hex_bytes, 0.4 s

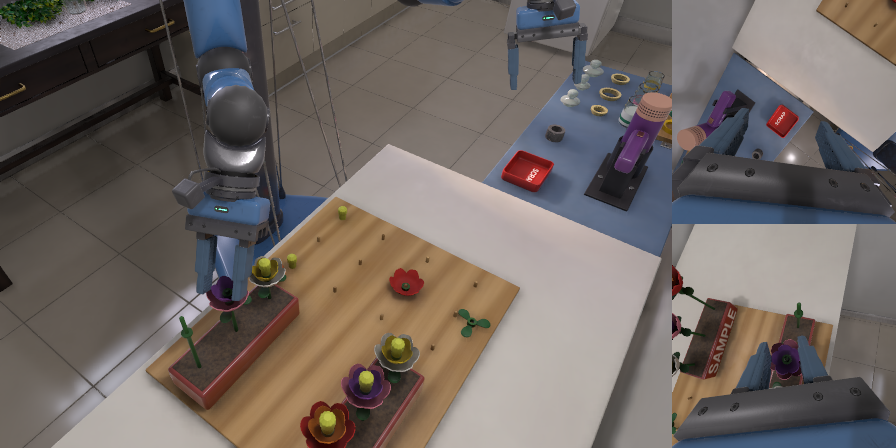R -150 537 418, -13 82 -56, -97 1 23, 39. L 374 458 824, 18 95 -25, -96 23 19, 94. Base. Camera 711, 0 71 71, 100 0 0

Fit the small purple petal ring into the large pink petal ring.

7DF80983D8008008006D1800800800800800800000800800800
